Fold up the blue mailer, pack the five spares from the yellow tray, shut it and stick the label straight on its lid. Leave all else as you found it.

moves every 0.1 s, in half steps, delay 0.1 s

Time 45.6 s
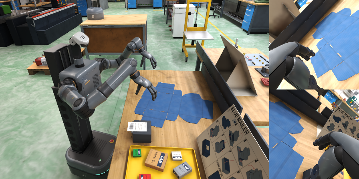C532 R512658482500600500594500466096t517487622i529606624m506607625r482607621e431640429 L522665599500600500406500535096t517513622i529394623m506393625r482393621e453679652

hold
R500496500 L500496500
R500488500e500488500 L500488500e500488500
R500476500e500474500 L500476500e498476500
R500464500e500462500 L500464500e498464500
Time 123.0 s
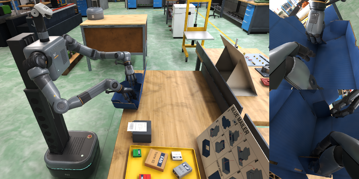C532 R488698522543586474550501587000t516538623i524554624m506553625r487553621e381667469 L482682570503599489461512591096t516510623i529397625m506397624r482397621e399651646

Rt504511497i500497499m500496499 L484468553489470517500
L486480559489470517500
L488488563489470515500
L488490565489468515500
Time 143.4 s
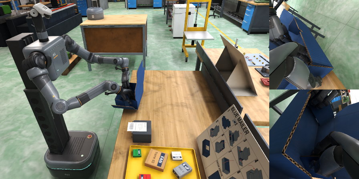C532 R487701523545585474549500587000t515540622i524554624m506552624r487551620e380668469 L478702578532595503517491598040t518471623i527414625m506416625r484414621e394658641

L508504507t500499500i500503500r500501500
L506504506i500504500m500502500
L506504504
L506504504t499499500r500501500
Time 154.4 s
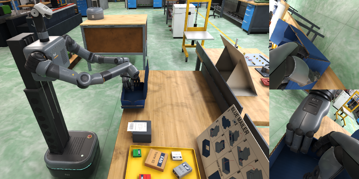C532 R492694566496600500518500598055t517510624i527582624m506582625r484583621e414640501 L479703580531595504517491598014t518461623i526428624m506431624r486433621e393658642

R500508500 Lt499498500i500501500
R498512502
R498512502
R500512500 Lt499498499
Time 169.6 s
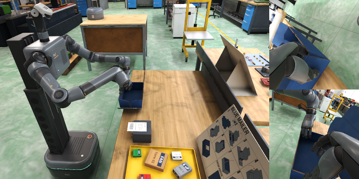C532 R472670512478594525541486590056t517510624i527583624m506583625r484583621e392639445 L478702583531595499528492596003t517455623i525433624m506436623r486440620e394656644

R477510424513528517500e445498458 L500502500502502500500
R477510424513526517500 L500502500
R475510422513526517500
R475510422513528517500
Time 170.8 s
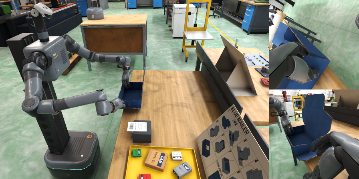C532 R461674477472577557580486558056t517510624i527583624m506583625r484583621e367638432 L478702583531595499529491595003t517455623i525433624m506436623r486440620e394656644

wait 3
R500500502
hold
hold
R500504500502502502500i500499500m500499500r500499500 Lt503474486i499519493m500507497
R500510500502506504500t500503500i500498501 Lt501488495i499509498m500503499r500501500
R500516498504508504500t501509499i500495500m500497499 L504500498504496502500t500501500i500499500m500499500r500499500
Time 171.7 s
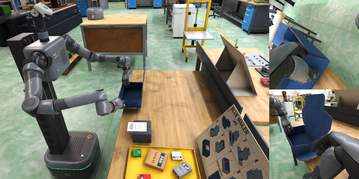C532 R461675477472577558581486557056t517511624i527583624m506583625r484583621e367638432 L478702583531595499529491595003t517455623i525433624m506436623r486440620e394656644

R498518498506510506500t500501500i500499500m500499500e492500497 L508498497510494505500t500501500
R500522498505512508500t500498500i500501500 L510498495512492505500t500501500i500498500m500498500r500498500
R500526496505514508500m500501500 L510496495510492505500t500501500i500498500m500498500r500497500
R498528498507516509500 L510496495510492505500t500503499i500496500m500496500r500496500
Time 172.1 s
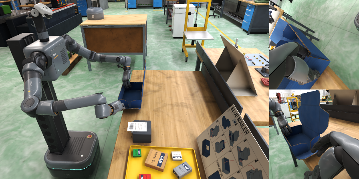C532 R461679477473573563586489550052t517513624i527581625m506582625r484582621e365639432 L480702583528596507525486596009t517458623i526431625m506434624r486438620e398655642

R496528498507516509500 L510494495512492505500t500517499i501491500m500490500r499490500
R498528498507516509500 L508494495512492505500t500525500i501486500m500485501r499486501
R498530496507516509500 L508494495510492505500t500526501i502483500m500482501r499484501
R498530498507514511500 L508498495510492507500t499522501i502482500m500482501r498482501
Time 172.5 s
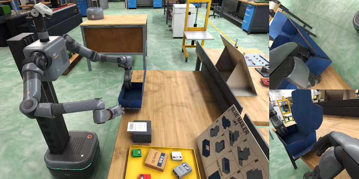C532 R461685476476568570592492539053t517512624i527582625m506582624r484582621e362642432 L482701582524596516520479596039t517476623i527419625m506422624r485426621e402653639

R498528498507514511500 L510496497510490507500t499519500i502483500m500482500r498483500
R498528498507516509500 L510496497510490505500t500515500i501488500m500487500r499486500
R496530498507516509500 L508496495510492505500i500495500m500494500r499493499
R496528498507516511500 L508496495512492505500i500501500m500500499
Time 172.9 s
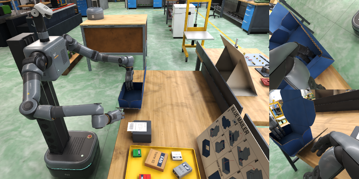C532 R460691476480562576596497528053t517512624i527582625m506582624r484582621e360644433 L484701581519595524514473595083t517499624i529398625m506401625r483406621e406652636

R498526498507516509500 L508496495512492507500i500504500m500503500
R498526498505514508500 L510496497510492507500i500504500m500504500
R498522498506512506500 L510496497510492505500i500504500
R500516504504508504500 L508496495510492505500i500503500
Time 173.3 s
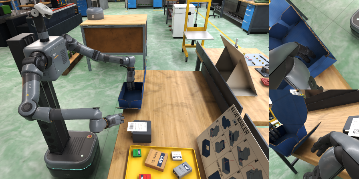C532 R460696476484557581598503517053t517512624i527582625m506582624r484582621e358646434 L485700581512594533510466594081t517502624i528403625m506404625r483405621e410649631

R499510510502506504500 L508498497510492505500
R501502514 L506506498
R503496516500500500500 L502518498
R503492518498498498500 L498524500500500500500
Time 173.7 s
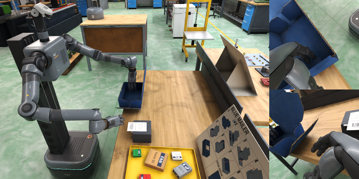C532 R460698478486555582599505514053t517512624i527582625m506582624r484582621e357647434 L487700580509592538507461592080t517502624i528405625m506405625r483405621e412649629

R503492518498496498500 L498524502
R503492516498496498500 L500522502
R505492516498496498500e506494496 L500526502
R507492513496492496500e510494497 L502526504
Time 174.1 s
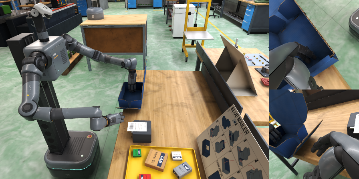C532 R460696481485556581599503516053t517512624i527582625m506582624r484582621e358646434 L487703580509592537507462592078t517502624i528408625m506405625r483405621e412649628

R513490511493488491500e516496499 Li500495499
R517488511489482489500 L501524508
R519484515487476487500 Li501493499m500499500
R521480515485474485500 Li501492499
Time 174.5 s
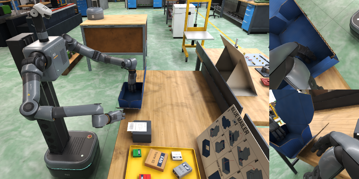C532 R462694484481562576596498527053t517512624i527582625m506582624r484582621e363645434 L486704579509593536507464593077t517502624i528410625m506406625r483405621e412650628

R521480517485474483500 Li501491499
R521480517485474483500 Li501490499
R521480519485474485500 Li501490499m500499500
R521484519485474485500 Li501489499
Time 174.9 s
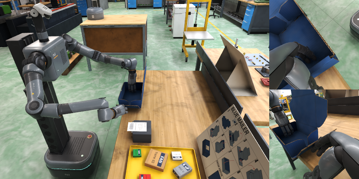C532 R465689487476573564588490545053t517512624i527582625m506582624r484582621e371644436 L487704579509593536507464593078t517502624i528409625m506405624r483405621e412650628

R522488524485472483500 Li501489499
R522490526485474483500 Li501488498
R522488528485474485500 Li501488498
R524490536485476485500 Li501487498
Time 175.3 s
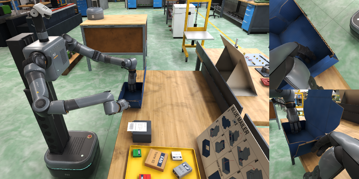C532 R469687491474583550576485563053t517512624i527582625m506582624r484582621e378643439 L487704580509593536507464593079t517502624i528408625m506405624r483405621e412650628

R523494546487478487500
R519496541491482489500 Li501486497
R516498533493486491500
R509500517 Li501486497
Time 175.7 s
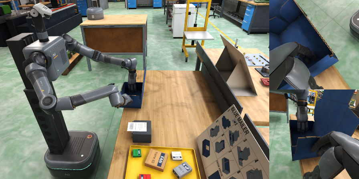C532 R472685499476589539564484575053t517512624i527581625m506582624r484582621e385643443 L487703580508593535507464593079t517502624i528407625m506405624r483405621e412650628

hold
Li501486497
Li501485496
hold
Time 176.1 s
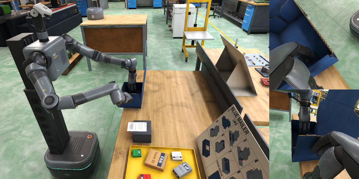C532 R473685501476590537562485577053t517512624i527581625m506582624r484582621e385643443 L487703580508593536507464593079t517502624i528407625m506405624r483405621e412650628

hold
R508504501 Li502485497
R510506499
Li502484497
hold
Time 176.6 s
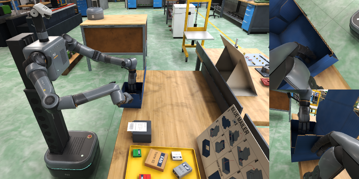C532 R473685500476590538563485576053t517512624i527581625m506582624r484582621e386643443 L487703580508593536507464593079t517502624i528406625m506405624r483405621e412650628

hold
R506504502 Li502484496
R509506519
R512508537500502500500 Li502483495
R515510549496500498500e515500513
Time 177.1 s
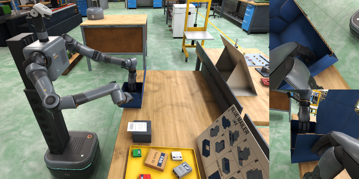C532 R474685504477590538563484576053t517512624i527581625m506582624r484582621e387644445 L487703580508593536507464593079t517502624i528406625m506405624r483405621e412650628

R515510551494494496500
R515508541491484491500i500501499
R514508527487478487500
R513506519485474483500i500503500 Li502483496
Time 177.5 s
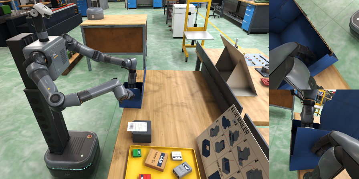C532 R476686512479593529554486583052t517512624i527579624m506581624r484582621e392643449 L487703580509593536507464593080t517502624i528406625m506405624r483405621e412649628

R509506519485472483500
R509508521483472485500i500505501m500503501
R507510522483472485500i501506501 Li502482495
R504510524483470483500i501508501m500504501
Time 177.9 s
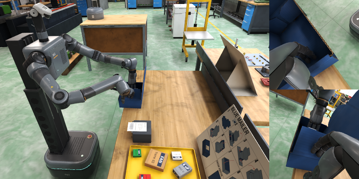C532 R478686515488598515536490593050t517512624i526577624m506579624r484582621e396641451 L487703580509593536507463593079t517502624i528407625m506405624r483405621e412649628

R504512526483470483500i501509501m500505501 Li502481495
R502516532481474481500i501509500m500506501 L500526502
R498522532481480479500i501507500 L500526500
R492530528480486475500i500503500m500506501 L500526500
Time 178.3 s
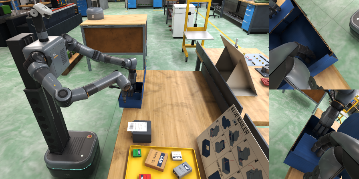C532 R478688521502600501517498599055t517512624i527586625m506581624r484582621e399641454 L487703580509593536507464593080t517502624i528405625m506405624r483405621e412649628

R489538521482492473500i500497500
R485544511486496473500i500495500
R484548503488498475500i500495500m500500501
R482550493489500479500i500496500m500497500 L500526498
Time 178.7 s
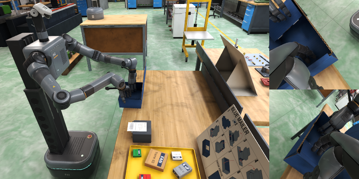C532 R475695524522597491514506599056t517512624i527583625m506586625r484582621e393644451 L487703580509593536507464593080t517502624i528405625m506405624r483405621e412649628

R485546487493500484500
R491532487495500492500m500497499
R499518492
Ri500497500
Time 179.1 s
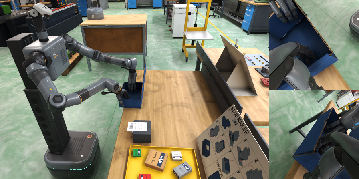C532 R473700522530595488515508599054t517512624i527582625m506582625r484582621e389647449 L487703580508593536507464593080t517502624i528405625m506405624r483405621e412649628

hold
R504506498 L500526500
Rt500503500i500499500m500497500r500497500
Rt500505500m500495500r500495500
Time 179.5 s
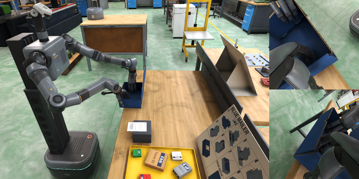C532 R473700522529595487515508599053t517512624i527582625m506581624r484582621e389647449 L487703580508593536508464593080t517502624i528405625m506405624r483405621e412649628

Ri500500501m500495500r500495500
Rt500504500i500500501m500495500r500495500
Rt500504500i500499500m500501500r500495500 Li502483496
Rt500504500i500501499m500501500r500495500
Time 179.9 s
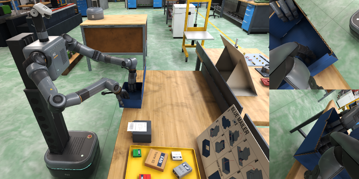C532 R473701522529595487515509599046t517517624i527582625m506578625r485575621e389647449 L487703580508593536508464593080t517502624i528405625m506405624r483405621e412649628

Rt500504500r500495500
Rt500504500r500495500
Rr500501500
Rt500503500r500501500
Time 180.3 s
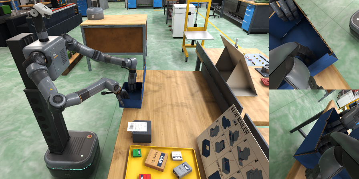C532 R473700522529595487515509599043t517522624i527583624m506579625r485573621e389647449 L487703580508593536508464593080t517502624i528405625m506405624r483405621e412649628

R506506496t500503500
Rt500503500
Rt500503500
Rt500503500
Rt500503500
Rt500503500
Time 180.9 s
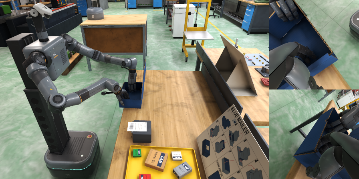C532 R473701522529595487515509599038t517527624i527584624m506580625r485574621e389647449 L487703580509593536508464593080t517502624i528405625m506405624r483405621e412649628

hold
Rt500502500 Li502484495
Rt500502500
hold
Rt500502500
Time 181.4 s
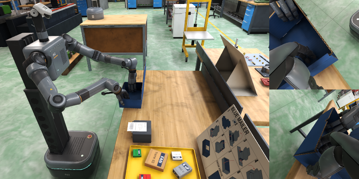C532 R473701522529595487515509599034t517531624i527584624m506580625r485574621e389647449 L487703580509593536507464593080t517502624i528405624m506405624r483405621e412649628

Rt500502500
Rt499502500
Rt499503500
hold
Rt500503500
Rt500499500i500499501r500502500
Rt502511496i499491500m500495499
Rt503524490i499483498m500491498r500500499
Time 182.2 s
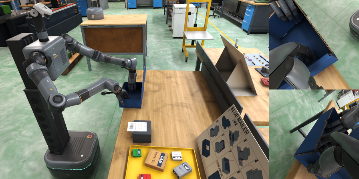C532 R473701522529595487515509599030t517534623i527582625m506579625r485575621e389647449 L487703580509593536507464593080t517502624i528405624m506405624r483405621e412649628

Rt504532484i498479496m500489497r500497499
Rt504528486i499485497r500496499
Rt504528486i499484497m500491498r500496500
R504502506r500496500
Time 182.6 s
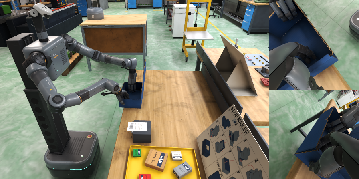C532 R473701521529595487515509598019t517540621i526576624m506574623r485572620e388647449 L487703580508593536508464593080t517502624i528406624m506405624r483405621e412649628

hold
Rr500499500
R504504506i499486497m500493498r500502500 Li502482496
hold
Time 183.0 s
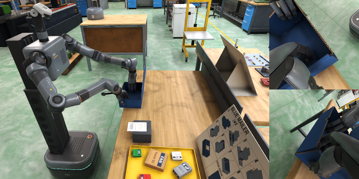C532 R473701521529595487515509598017t516540622i526574624m506573623r485571621e388647449 L487703580508593536508463593080t517502624i528406625m506405624r483405621e412649628

Rr500499500
Rr500496499 Li502482495
R506506506
Rt505526487r500500501
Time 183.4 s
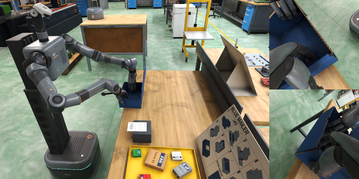C532 R473701521529595487515509598016t516541621i526574624m506573623r485571620e388647449 L487703580509593536508464593080t517502624i528406625m506405624r483405621e412649628

hold
R504506506 Li502482495
R504506504r500502500
hold
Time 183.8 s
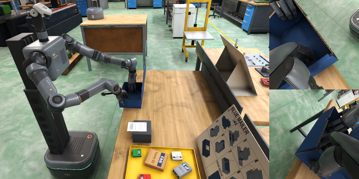C532 R473701521530595487515509598015t516541621i526574624m506573623r485572621e388647449 L487703580509593536507464593080t517502624i528406625m506405624r483405621e412649628

R504506504
Rr500498499
R504506504t504526487i499485497m500492498r500494499
hold
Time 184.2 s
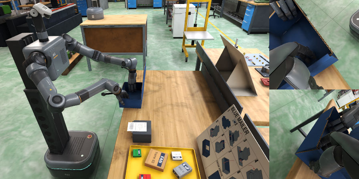C532 R473701520529595487515509598014t516542621i526573624m506572623r485571621e388647448 L487703580509593536507464593080t517502624i528406625m506405624r483405621e412649628

R504506502
Li502481494
R504504504t504525488m500493499r500496499
Ri499488497r500496499
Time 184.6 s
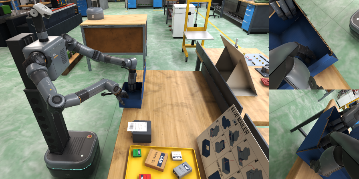C532 R473701520529595487515509598007t516545620i526569624m506569623r485569620e388647448 L487703580509593536507463593080t517502624i528405624m506405624r483405621e412649628

R504504506m500493499r500496499
R504504506t505523489i499489497m500493499
Rm500493498
hold
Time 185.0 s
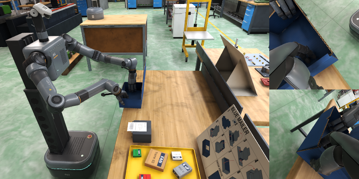C532 R473701519529595487515509598004t516547621i525567624m506568624r486568620e388646448 L487703580509593536507463593080t517502624i528405624m506405624r483405621e412649628

R504504504 Li502482496
Rr500496499
R504504504m500492497
R504504502
Rt504523488
R504504502
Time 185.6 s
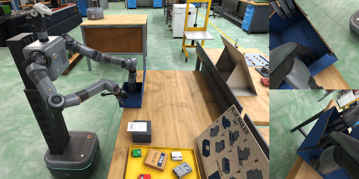C532 R472701519529595487515509599004t516547621i525568624m506568624r486568620e388646448 L487703581508593536507464593080t517502624i528405625m506405624r483405621e412649628

R504504500
hold
R504504500
hold
R504504498 Li502483495
Rt505521489i500488496r500495499
Rt505522489i499487496m500491497
hold
L498524498t500497500i501493498m500503500r500504500
L498510498t500492500i500505500m500509500r501509500
L500490500t500489500i499511500m500512500r501511500
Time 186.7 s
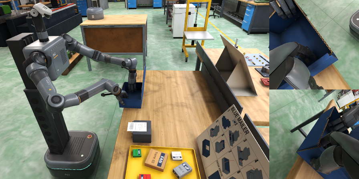C532 R472701519529595488514509599004t516548621i525568624m506568624r486568621e387646447 L487703580508593536507464593077t517500624i528406625m506406624r483407621e412649628

L500468500504500500500t500496500i500504500m500501500r500505500
L498444500498500500500t500484500i499510500m500503500r500504500
R500504500 L494428500492500501500t501471496i499516499m500508499
L492420495488500503500t500499500i500504500m500505500
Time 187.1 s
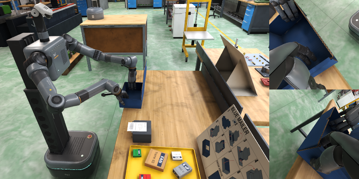C532 R473701519529595488515508599004t516548621i525568624m506568624r486568621e387646447 L486695580508593535508464593055t517486624i527416625m506413625r484415621e412647630

L493424478482500505500
L493436457476502506500
L495460431474502506500
Rt504521489i500486496m500490497r500494498 L498482412474502506500
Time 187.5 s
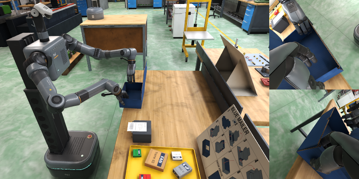C532 R473701519529595487515509599004t516548621i525568624m506568624r486568621e387646447 L484680573505598521509479597054t517488624i527418625m506418624r484417621e414646629

R500506498 L503498402478502507500
L507508402484500507500
L511514402488500505500
L512516405492500505500
